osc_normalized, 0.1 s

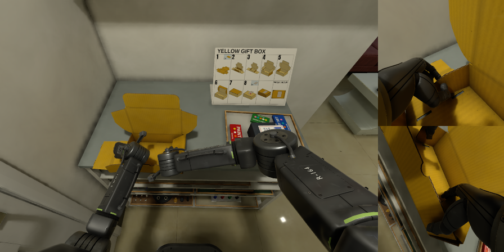R 450 69 798, 0 -21 -98, 93 36 -8, 72, tips 15 6 104, 17 88 104, 6 94 104, -5 108 92, -26 95 81. L 531 277 795, 47 1 -88, -16 -98 -9, 0, tips 19 -31 90, 16 -42 92, 6 -38 53, -9 -36 47, -18 -35 42. Base. Camera 125 2 1456, 63 0 -78, 0 -100 0

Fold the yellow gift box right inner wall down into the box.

[0.007, 0.027, 0.035, 0.008, -0.043, 0.027, -0.75, 0.000, 0.000, 0.000, 0.000, 0.000, 0.000, 0.009, -0.010, 0.005, 0.006, 0.012, -0.008, 0.002, 0.007, -0.009, 0.004, -0.002, 0.016, -0.003, -0.005, -0.002, 0.99, 0.000, 0.000, 0.000, 0.000, 0.000, 0.000, 0.000, 0.000, 0.000, 0.000, 0.000, 0.000, 0.000, 0.000, 0.000, 0.000, 0.000, 0.000]
